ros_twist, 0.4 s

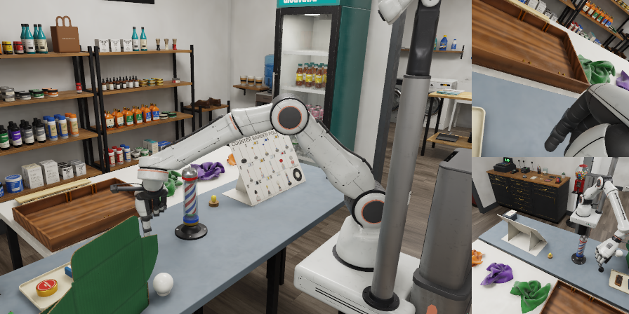R 668 353 84, 0 1 -100, 87 -50 -1, 21, tips 21 37 177, 22 96 178, 9 62 105, -14 57 94, -30 55 85. Base. Camera -293 992 714, 63 -71 -32, -75 -66 1

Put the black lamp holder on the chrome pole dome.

twist: {linear: {x: 0.006, y: 0.005, z: -0.048}, angular: {x: 0.00, y: 0.00, z: 0.00}}
gripper: {position: 0.020}
thumb: {thumb_x: 0.001, thumb_y: 0.002, thumb_z: -0.001}
index: {index_x: 0.001, index_y: -0.003, index_z: 0.001}
middle: {middle_x: 0.001, middle_y: 0.000, middle_z: 0.000}
ring: {ring_x: 0.000, ring_y: -0.001, ring_z: 0.000}
little: {little_x: 0.002, little_y: -0.001, little_z: -0.001}
cmd_vel: {linear: {x: 0.000, y: 0.000}, angular: {z: 0.000}}
